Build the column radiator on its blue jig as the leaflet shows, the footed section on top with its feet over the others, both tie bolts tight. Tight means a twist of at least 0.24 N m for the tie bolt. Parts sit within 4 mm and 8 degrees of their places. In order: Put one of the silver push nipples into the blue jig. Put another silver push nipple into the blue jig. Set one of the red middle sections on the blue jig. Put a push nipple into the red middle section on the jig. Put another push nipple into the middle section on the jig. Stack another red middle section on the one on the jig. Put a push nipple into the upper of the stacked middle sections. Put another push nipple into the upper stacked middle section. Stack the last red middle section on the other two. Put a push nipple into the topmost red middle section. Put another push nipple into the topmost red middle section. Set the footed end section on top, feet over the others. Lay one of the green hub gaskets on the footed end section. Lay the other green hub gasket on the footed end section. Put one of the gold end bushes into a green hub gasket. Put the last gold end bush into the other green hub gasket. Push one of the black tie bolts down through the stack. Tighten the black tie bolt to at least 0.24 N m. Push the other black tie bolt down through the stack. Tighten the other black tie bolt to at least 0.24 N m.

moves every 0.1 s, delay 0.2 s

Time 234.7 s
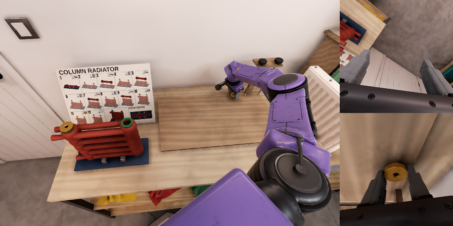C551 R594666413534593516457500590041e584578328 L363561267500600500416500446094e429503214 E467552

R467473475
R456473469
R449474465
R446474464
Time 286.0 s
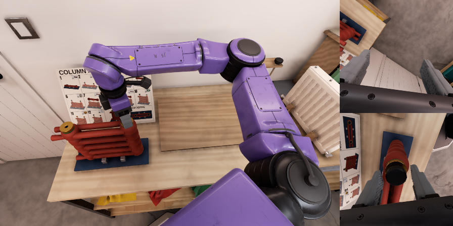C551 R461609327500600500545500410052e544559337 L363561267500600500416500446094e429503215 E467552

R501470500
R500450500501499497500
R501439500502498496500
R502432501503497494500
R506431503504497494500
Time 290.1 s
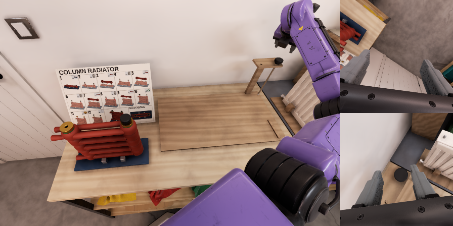C551 R628595412548574547570500429052e608581306 L363561267500600500416500446094e429503214 E467552

hold
hold
hold
R501510499
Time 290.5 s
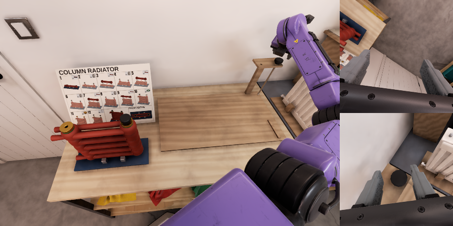C551 R629600413549572550571500430052e608583305 L363561267500600500416500446094e429503214 E467552

R501519498
R501526498
R500525499
R499517499
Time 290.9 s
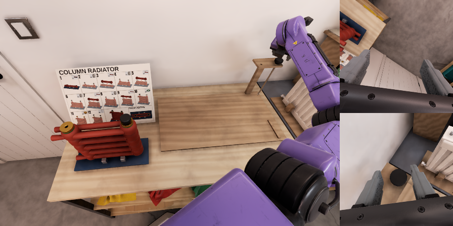C551 R629604412549572550571500430052e609585304 L363561267500600500416500446094e429503214 E467552

hold
hold
R500500500500500500472
hold
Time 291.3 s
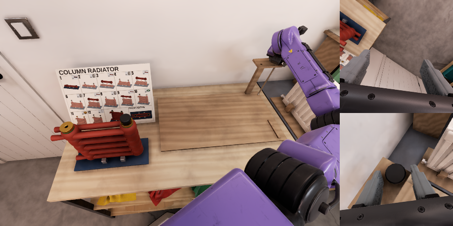C551 R629610412549572550571500430052e609587303 L363561267500600500416500446094e429503214 E467552

hold
hold
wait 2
R500486499
R501470498
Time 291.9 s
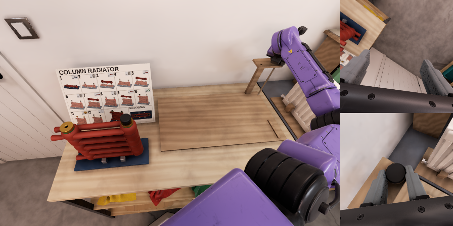C551 R629610412549572549571500430035e609586303 L363561267500600500416500446094e429503214 E467552

R500449498
R500437498
R500430499
R500428499
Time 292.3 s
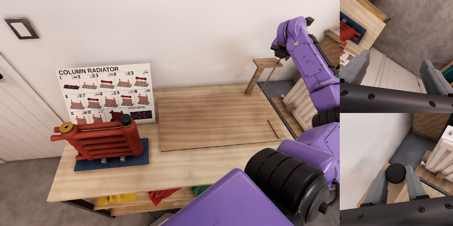C551 R629596411548572550571500430035e608582304 L363561267500600500416500446094e429503214 E467552

R500428499
R500428499
R500430500
R499434499
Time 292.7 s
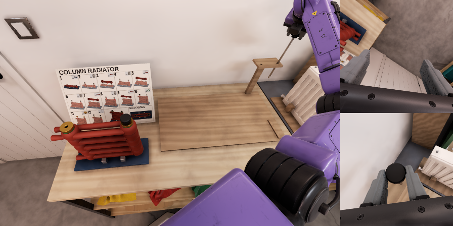C551 R629571411548572549571500430035e605570310 L363561267500600500416500446094e429503214 E467552

R492446497500498499500
R481459494501495499500
R463475489500493499500
R447486484500492500500
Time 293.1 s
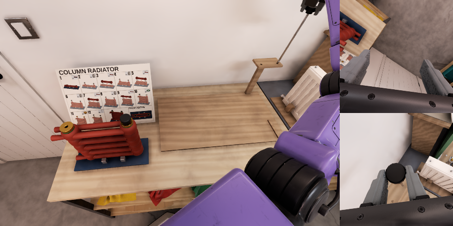C551 R627552411548572550573500431035e601559313 L363561267500600500416500446094e429503214 E467552

R436494480500491500500
R432499479500491500500
R430501478500491500500
R430502478499491501500
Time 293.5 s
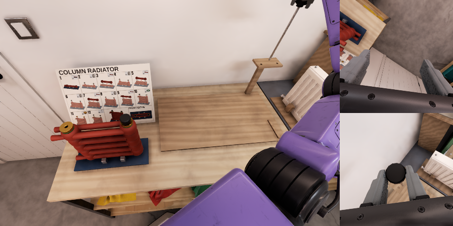C551 R607548405543571556579500439035e603561312 L363561267500600500416500446094e429503214 E467552

R430502478499491501500e497501504
R430502478499491501500e495496505
R430503479499491500500
R430502478499490500500
